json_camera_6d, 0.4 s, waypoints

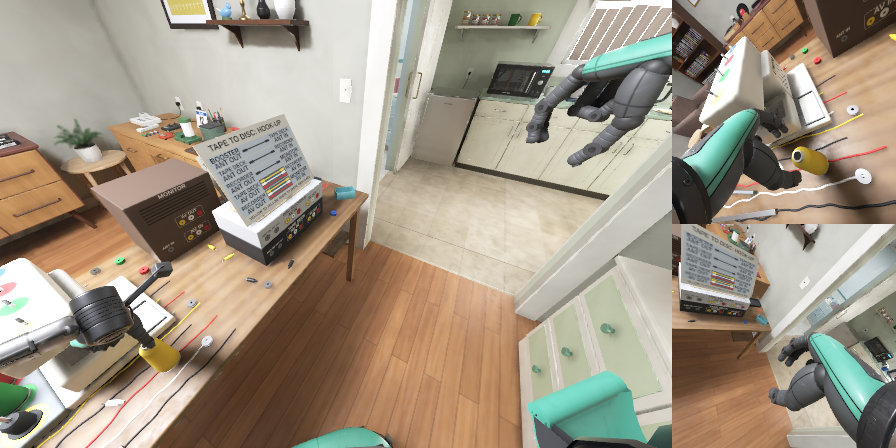R 304 -109 305, -5 66 75, -27 -73 63, 44, tips 16 17 125, 24 76 125, 6 76 125, -10 40 66, -21 39 59. L -436 246 488, -2 76 65, 94 23 -24, 64, tips 15 -8 124, 23 -86 126, 6 -87 126, -10 -40 66, -22 -39 59. Base. Head -15 38. Camera 656, 1 -76 -65
{"right": {"position": [0.304, -0.109, 0.305], "rotation": [-0.963, 0.170, -0.209, -0.266, -0.729, 0.631], "gripper": 0.044, "thumb": [0.016, 0.017, 0.125], "index": [0.024, 0.076, 0.125], "middle": [0.006, 0.076, 0.125], "ring": [-0.010, 0.040, 0.066], "little": [-0.021, 0.039, 0.059]}, "left": {"position": [-0.436, 0.246, 0.488], "rotation": [0.327, -0.613, 0.719, 0.945, 0.226, -0.237], "gripper": 0.064, "thumb": [0.015, -0.008, 0.124], "index": [0.023, -0.086, 0.126], "middle": [0.006, -0.087, 0.126], "ring": [-0.010, -0.040, 0.066], "little": [-0.022, -0.039, 0.059]}, "base": [0.000, 0.000, 0.000], "head": [-0.270, 0.663]}

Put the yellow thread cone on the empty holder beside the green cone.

{"right": {"position": [0.304, -0.109, 0.305], "rotation": [-0.963, 0.170, -0.209, -0.266, -0.729, 0.631], "gripper": 0.044, "thumb": [0.016, 0.017, 0.125], "index": [0.024, 0.076, 0.125], "middle": [0.006, 0.076, 0.125], "ring": [-0.010, 0.041, 0.065], "little": [-0.021, 0.039, 0.059]}, "left": {"position": [-0.435, 0.275, 0.514], "rotation": [0.328, -0.611, 0.721, 0.945, 0.226, -0.238], "gripper": 0.059, "thumb": [0.015, -0.011, 0.124], "index": [0.023, -0.085, 0.126], "middle": [0.006, -0.084, 0.125], "ring": [-0.010, -0.040, 0.065], "little": [-0.021, -0.039, 0.059]}, "base": [0.000, 0.000, 0.000], "head": [-0.270, 0.663]}
